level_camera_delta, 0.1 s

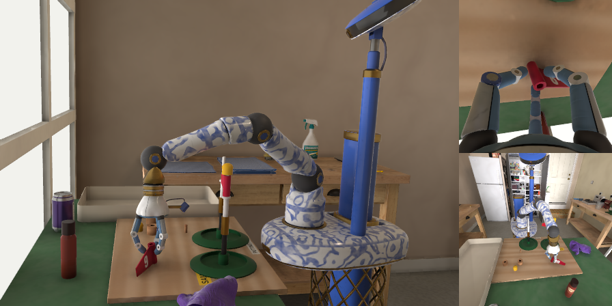R -197 461 1207, 2 99 -14, -28 -13 -95, 32, tips 0 -24 147, 21 12 146, -20 12 147. Base. Camera 521, 1 15 99, 100 -4 0

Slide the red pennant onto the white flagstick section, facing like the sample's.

R501506501500500501478t500512500i490494500m511494500 B500500500
